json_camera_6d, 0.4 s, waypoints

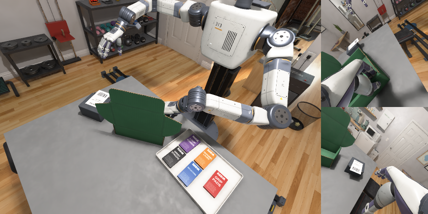R -267 -290 846, -22 80 55, -55 37 -75, 96, tips 15 -12 123, 21 106 124, 4 106 125, -13 107 122, -28 104 102. L 38 55 761, -7 68 73, 88 39 -28, 3, tips 18 -37 124, 22 -57 126, 5 -53 125, -12 -50 121, -28 -52 109. Base. Camera 655, 8 -68 -73
{"right": {"position": [-0.267, -0.290, 0.846], "rotation": [0.807, 0.470, -0.358, -0.548, 0.366, -0.753], "gripper": 0.096, "thumb": [0.015, -0.012, 0.123], "index": [0.021, 0.106, 0.124], "middle": [0.004, 0.106, 0.125], "ring": [-0.013, 0.107, 0.122], "little": [-0.028, 0.104, 0.102]}, "left": {"position": [0.038, 0.055, 0.761], "rotation": [0.475, -0.619, 0.625, 0.877, 0.394, -0.277], "gripper": 0.003, "thumb": [0.018, -0.037, 0.124], "index": [0.022, -0.057, 0.126], "middle": [0.005, -0.053, 0.125], "ring": [-0.012, -0.050, 0.121], "little": [-0.028, -0.052, 0.109]}, "base": [0.000, 0.000, 0.000]}

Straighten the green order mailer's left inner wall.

{"right": {"position": [-0.268, -0.290, 0.846], "rotation": [0.807, 0.470, -0.358, -0.547, 0.367, -0.752], "gripper": 0.096, "thumb": [0.015, -0.012, 0.123], "index": [0.021, 0.106, 0.124], "middle": [0.004, 0.106, 0.125], "ring": [-0.013, 0.107, 0.122], "little": [-0.028, 0.104, 0.102]}, "left": {"position": [0.020, 0.079, 0.736], "rotation": [0.753, -0.441, 0.488, 0.653, 0.586, -0.479], "gripper": 0.000, "thumb": [0.018, -0.064, 0.112], "index": [0.020, -0.039, 0.119], "middle": [0.005, -0.046, 0.121], "ring": [-0.012, -0.050, 0.121], "little": [-0.028, -0.053, 0.109]}, "base": [0.000, 0.000, 0.000]}
